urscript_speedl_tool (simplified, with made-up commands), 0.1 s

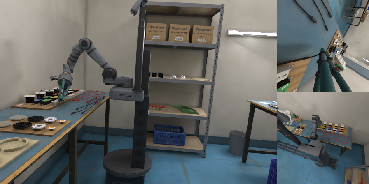R -508 282 1285, 12 65 -75, 91 -37 -19, 10. Base. Camera 1124, 1 16 99, 100 -6 0

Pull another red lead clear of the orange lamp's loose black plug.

speedl(in_tool([-0.098, 0.002, -0.005, 0.01, 0.25, -0.06]), a=5)
rq_move(255)
set_base([0.000, 0.000, 0.00])
